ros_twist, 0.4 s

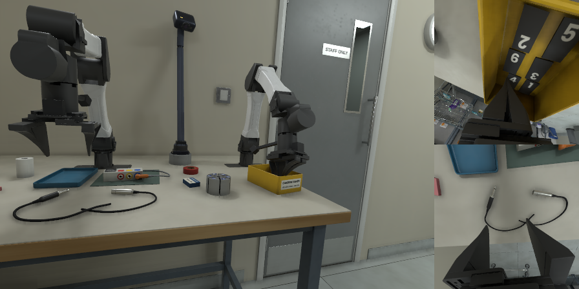R 401 -292 969, -5 -1 -100, -11 99 0, 75. L 390 250 872, 33 -14 -93, -20 96 -21, 0. Camera 931 -104 1057, -95 28 -12, 28 96 5

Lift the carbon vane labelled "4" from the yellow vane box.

right_twist: {linear: {x: 0.000, y: 0.000, z: 0.000}, angular: {x: 0.00, y: 0.00, z: 0.00}}
right_gripper: {position: 0.075}
left_twist: {linear: {x: 0.002, y: 0.015, z: 0.011}, angular: {x: 0.28, y: 0.15, z: -0.03}}
left_gripper: {position: 0.000}
